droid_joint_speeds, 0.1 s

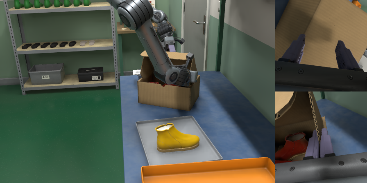R joints 48 47 -113 68 36 24 -108, 531 -228 162, 58 75 -32, 78 -62 -2, 6. L joints 55 21 -88 62 -37 23 -60, 507 -35 183, -5 -80 -60, -7 -60 80, 68. Torso joints 644. Base. Camera 0 -1460 653, 20 90 -39, 97 -23 -4

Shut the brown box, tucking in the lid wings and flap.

[0.00, -0.02, 0.01, -0.01, 0.00, 0.00, 0.00, 1.00, -0.06, -0.27, -0.11, -0.50, 0.07, 0.22, -0.11, 0.28, 0.001, 0.000, 0.000, 0.00]
